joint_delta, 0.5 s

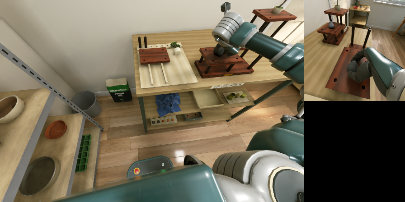R joints 94 73 -92 100 -135 94 -45, 565 -484 950, 49 -9 -87, -18 -98 0, 34, tips 16 20 124, 24 67 125, 6 70 125, -10 43 56, -22 42 51. Torso joints 595. Base. Camera 120 -19 1302, 52 -10 -85, -20 -98 0

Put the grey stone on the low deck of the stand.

R499500500500501499501506t500497500i500503500m500504500r500500500l501500500
